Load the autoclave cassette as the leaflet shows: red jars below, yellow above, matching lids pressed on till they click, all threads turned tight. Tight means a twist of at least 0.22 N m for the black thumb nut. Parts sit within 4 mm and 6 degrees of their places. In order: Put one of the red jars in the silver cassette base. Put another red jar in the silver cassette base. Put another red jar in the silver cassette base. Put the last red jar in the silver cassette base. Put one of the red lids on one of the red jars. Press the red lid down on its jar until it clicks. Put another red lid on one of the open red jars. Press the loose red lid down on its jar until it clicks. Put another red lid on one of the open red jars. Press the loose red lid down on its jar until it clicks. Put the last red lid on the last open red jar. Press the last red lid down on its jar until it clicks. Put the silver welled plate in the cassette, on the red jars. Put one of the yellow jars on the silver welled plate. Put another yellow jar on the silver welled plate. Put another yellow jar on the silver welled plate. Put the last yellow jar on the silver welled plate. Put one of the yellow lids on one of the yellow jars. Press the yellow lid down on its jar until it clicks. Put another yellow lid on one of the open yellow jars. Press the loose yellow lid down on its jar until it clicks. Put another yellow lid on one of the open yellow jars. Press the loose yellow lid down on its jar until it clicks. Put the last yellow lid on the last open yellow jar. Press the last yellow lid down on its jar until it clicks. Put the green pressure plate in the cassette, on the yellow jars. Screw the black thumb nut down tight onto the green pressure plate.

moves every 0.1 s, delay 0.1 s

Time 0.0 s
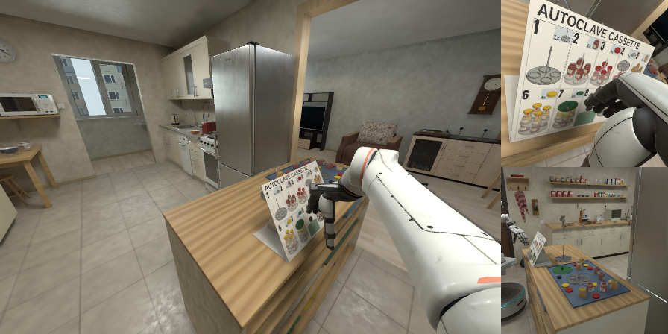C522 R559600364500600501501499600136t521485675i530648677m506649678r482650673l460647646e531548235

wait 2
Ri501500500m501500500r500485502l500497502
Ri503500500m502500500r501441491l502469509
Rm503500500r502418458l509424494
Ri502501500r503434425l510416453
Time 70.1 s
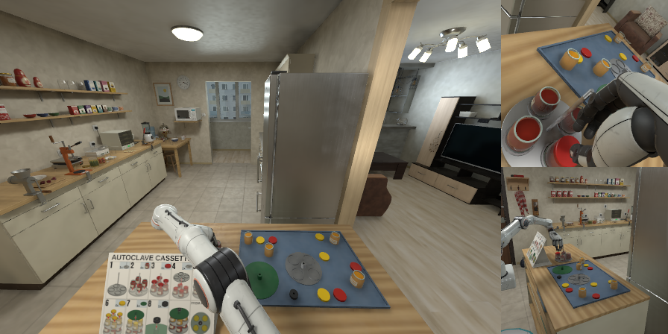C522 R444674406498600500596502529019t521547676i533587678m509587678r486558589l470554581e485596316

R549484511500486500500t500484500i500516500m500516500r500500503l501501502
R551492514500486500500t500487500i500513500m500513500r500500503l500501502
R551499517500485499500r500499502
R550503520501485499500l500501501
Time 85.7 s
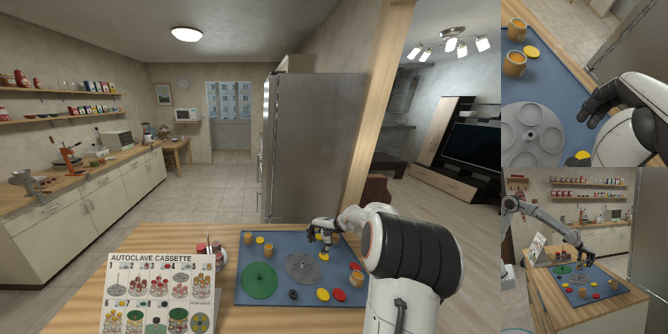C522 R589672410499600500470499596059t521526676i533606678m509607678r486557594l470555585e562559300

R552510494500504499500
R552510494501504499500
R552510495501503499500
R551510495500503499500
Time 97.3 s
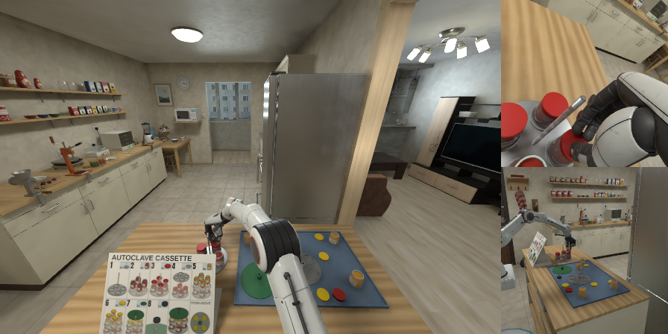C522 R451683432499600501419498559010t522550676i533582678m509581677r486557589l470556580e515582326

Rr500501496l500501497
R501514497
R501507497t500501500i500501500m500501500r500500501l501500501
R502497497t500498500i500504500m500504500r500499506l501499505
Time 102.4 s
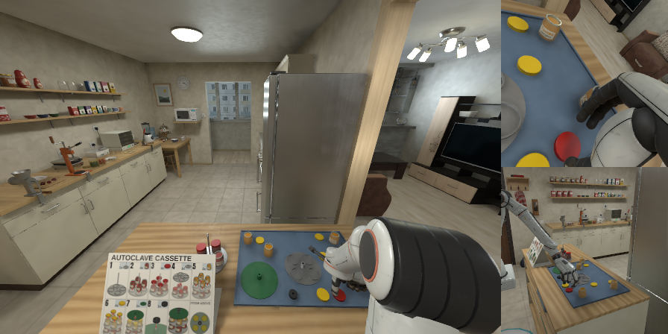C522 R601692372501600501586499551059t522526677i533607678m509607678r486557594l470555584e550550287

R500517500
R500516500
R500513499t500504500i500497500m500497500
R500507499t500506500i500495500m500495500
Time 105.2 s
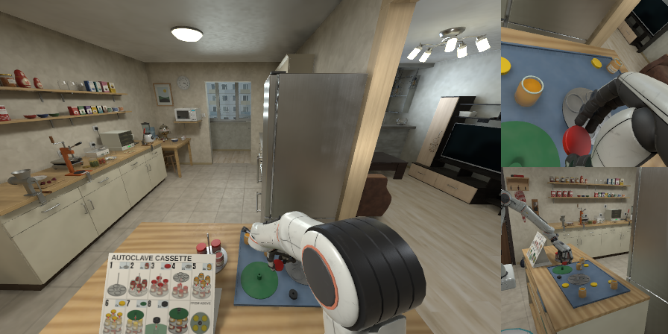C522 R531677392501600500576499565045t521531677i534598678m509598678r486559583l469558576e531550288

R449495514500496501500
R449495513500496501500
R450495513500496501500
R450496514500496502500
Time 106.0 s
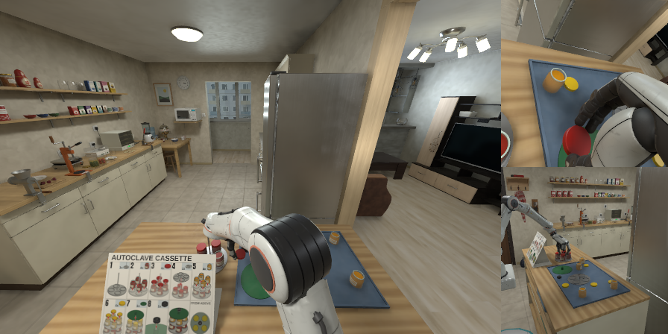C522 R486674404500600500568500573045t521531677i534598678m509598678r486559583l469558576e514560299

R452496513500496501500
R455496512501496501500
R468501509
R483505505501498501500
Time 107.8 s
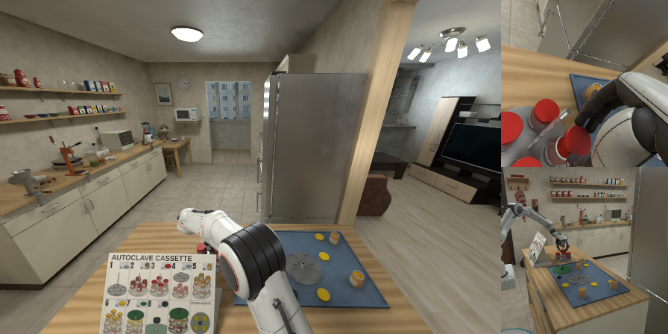C522 R460674412499600501563500578045t520531677i534597678m509598678r486559583l469559575e502570307

R502512500
R501514499
R501515499
R501514499
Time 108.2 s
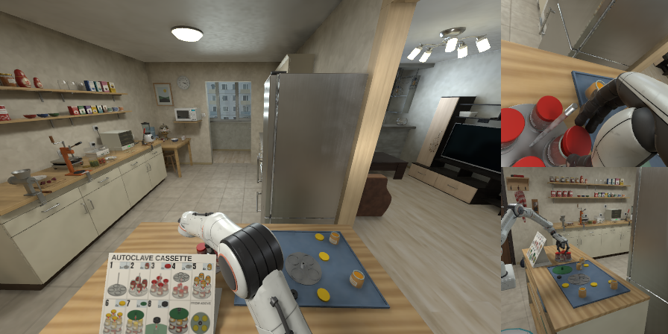C522 R460679412500600500563500578045t520531677i534597678m509598678r486559583l469558575e501572308

R501511499t502507499m500496499
R501507499t501505499i500497499m500497499
R501503499t500502500i500499500m500499500
R501501499t499500500i500501500m500501500l500500501
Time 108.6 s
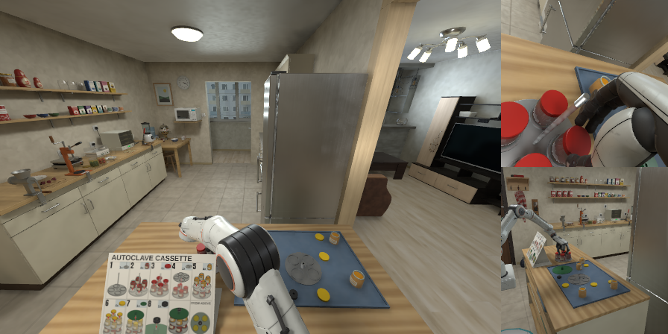C522 R460685412500600501563500578045t521531677i534597678m509598678r486559583l469558575e500574309

Rt499499500i500502500m500502500l500500501
Rt500499500i500502500m500502500l500500499
Rt500498500i500503500m500503500l501500499
Rt500496500i500504500m500504500
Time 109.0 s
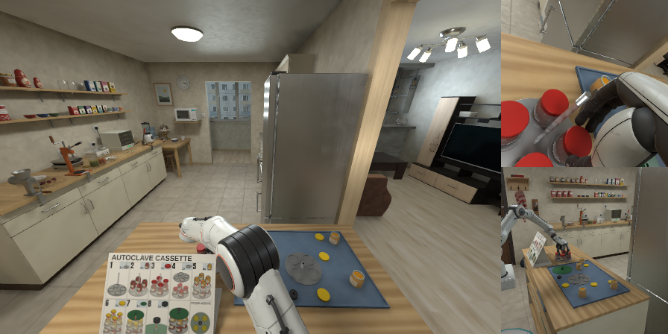C522 R460685412500600501563500578049t520529677i534599678m509600678r485560583l469559575e500574310

Ri500504500m500504500r500499501l501500501
R501497499t501500500i500503500m500503500r500497504l500500503
R501492499r501497505l501497507
R501488499r501497505l501498506
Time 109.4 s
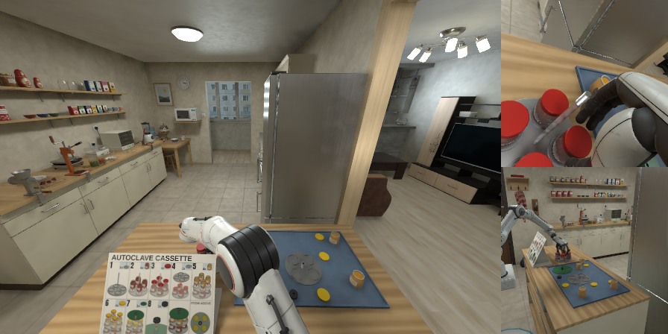C522 R460685412500600501563500578057t521526677i534604678m509604678r486558584l469558576e500574310

R501490499r500500503l501498504
R501495499t500504500i500497500m500497500r499501506l501499504
R501498500t500509500i500491500m500491500
R501499501t500512500i500488500m500488500r500501503
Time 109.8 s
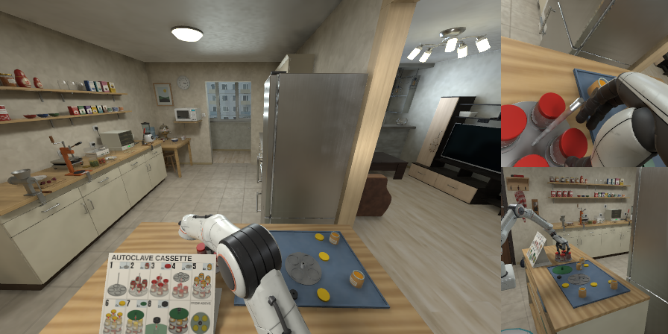C522 R460682412499600501563500578054t521528677i534604678m509604678r486556591l470555583e500573309

Rt500512500i500488500m500488500
Rt500511500i500488500m500488500
R501499499t500510500i500494500m500495500
R501500499t500504500i500495500m500495500
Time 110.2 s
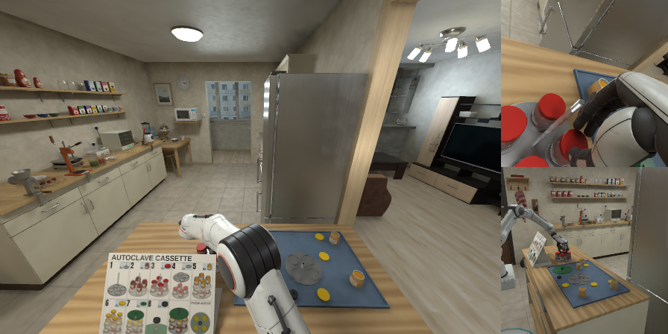C522 R460682413499600500563500578024t521543677i534588678m509589678r486557594l470555585e500573309

R501503499t500500499i500498500m500498500
R501507499t500503499i499496499m500496499r500500498l500501498
R501509499t500505499m500496499r500500496l501500496
R501512498499500500500m500497499r500500496l501500496
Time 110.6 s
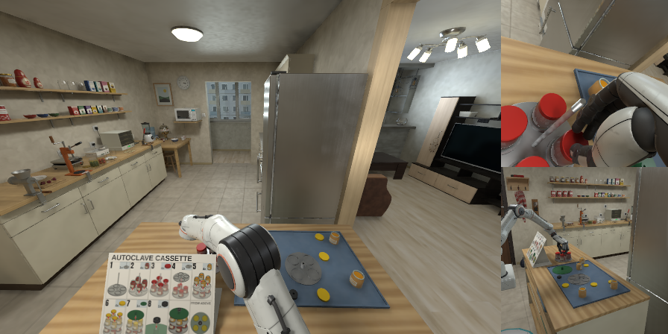C522 R460683413499600501563500578015t521547676i534584678m509584678r486557593l470555584e500574310

R502514498t501505499r500500496l501501496
R503515498r500500496l501501496
R503516498r500501496
Ri500499500r500501497l500501497
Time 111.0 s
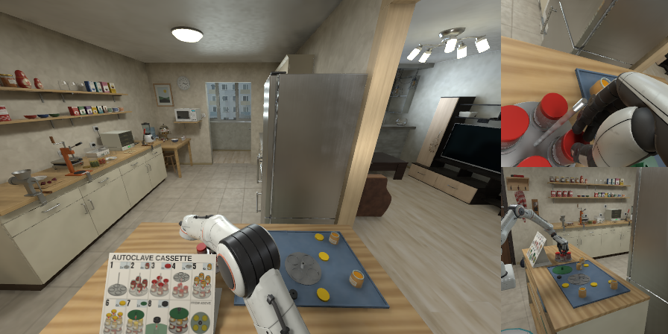C522 R459683414498600501562501578011t520549676i533582677m509581677r486557587l470556579e500574311

Rr499501497
hold
R502514498r499501499l500501499
R502507498t502502499i500501500m500502500r500501502l501500501
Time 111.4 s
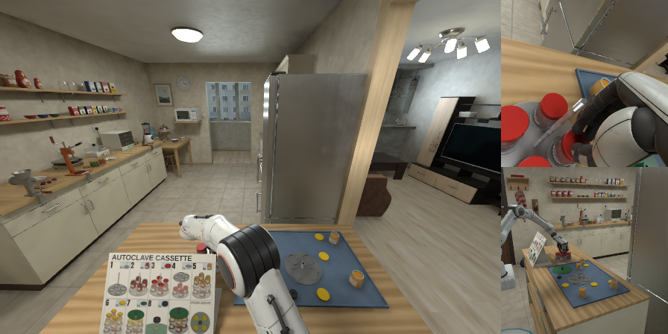C522 R459683414498600501562501578011t520549676i533582677m509581677r486558584l470558576e500574311

R504497498t501499500i501503500m500505501r500500506l500499502
R510478498t501496501i501505501m500506501r500499505l501497505
R518460498i500505501m500505501l501497505
R532460497t500493500i500507500m500507500r500500503l501498504
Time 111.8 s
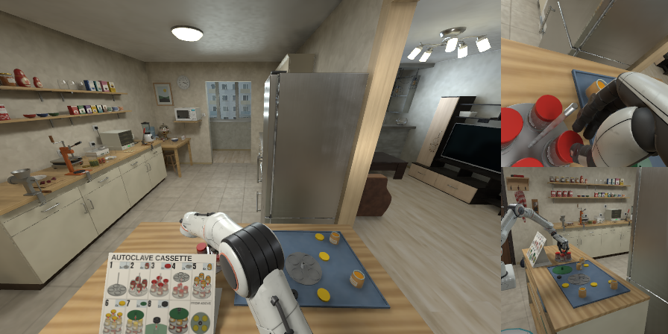C522 R462677412499600500563500578018t521547676i534586678m509586678r486557589l470556580e502572308

R545474496500500499500i500505500r500500503
R553487496t500496500r500500503l500501502
R555496496501501499500r500500503
R555503495r500500502l500501502
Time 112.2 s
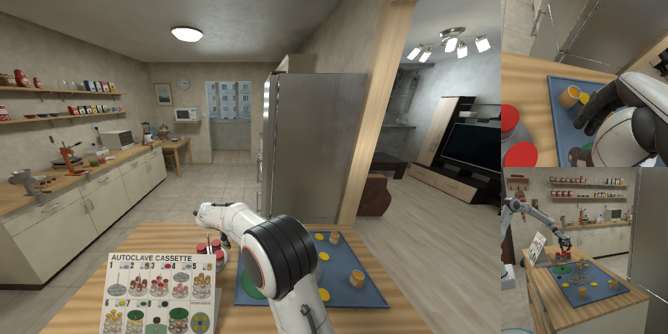C522 R482668411500600501563500578030t521541676i534592678m509592678r486557592l470555584e512562302

R554506495
R555507496501500499500
R555508496
R555508496
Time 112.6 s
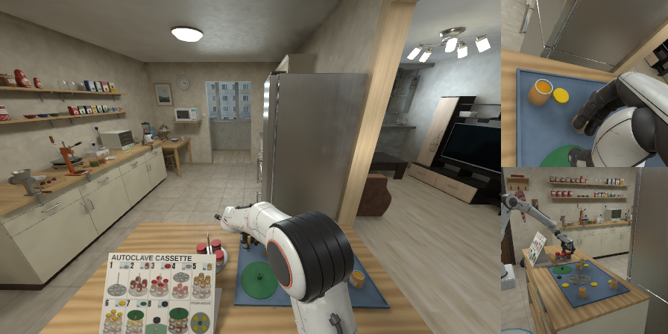C522 R505671410500600502563498578030t521540677i534592678m509592678r486557594l470555585e522556298

R555508496501500499500
R554508496
R554508495
R555508495501501498500
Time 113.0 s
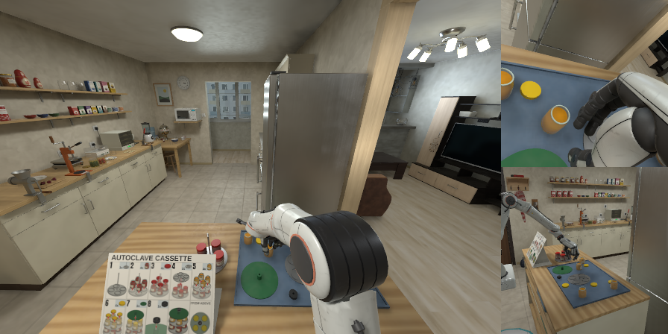C522 R529675409501600503562498578030t521540677i534592678m509592678r486557594l470555585e530554295

R555508496
R554508496501500499500
R554508496501500499500
R552509496
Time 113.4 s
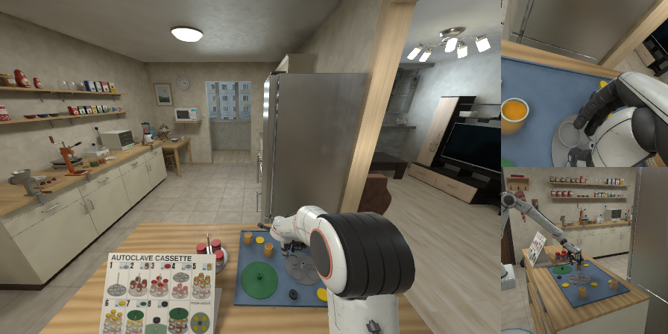C522 R553679407502600503562496578030t521540677i534592678m509592678r486557594l470555585e537553294

R547510496
R531512497501500499500
R515513498
R504508499
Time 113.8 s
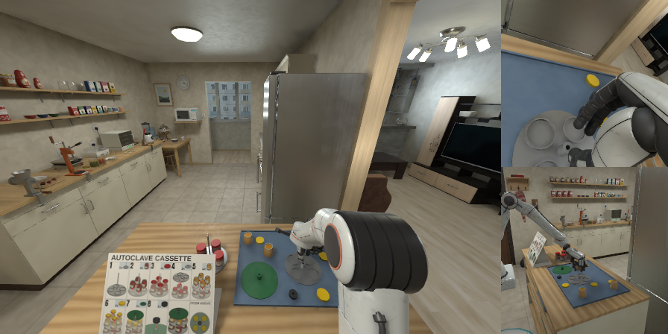C522 R569684406502600504562496578030t521540677i534592678m509592678r486557594l470555585e543554296

hold
hold
hold
hold
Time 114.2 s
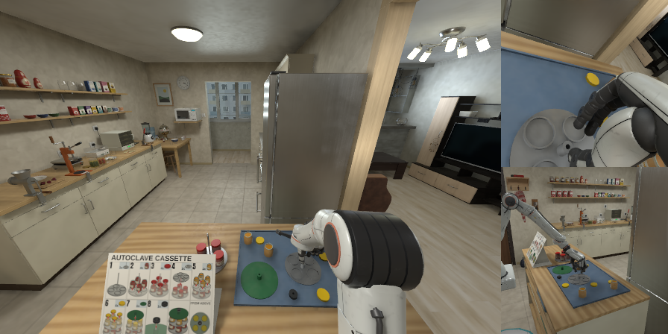C522 R570686406503600504562495578030t521540677i534592678m509592678r486557594l470555585e544555298

hold
R499500500
hold
hold
hold
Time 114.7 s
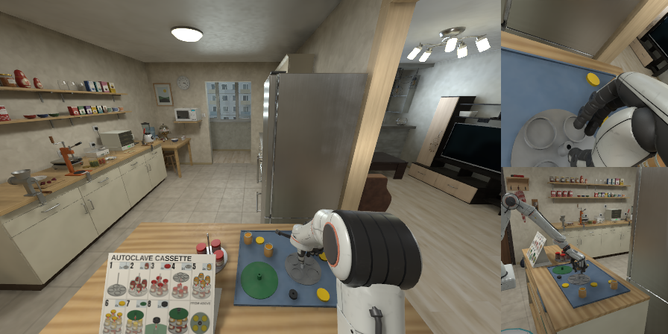C522 R570686406503600504562495578030t521540677i534592678m509592678r486557594l470555585e543555298

R500505498
R500512497501500499500
R500518497
R500520498
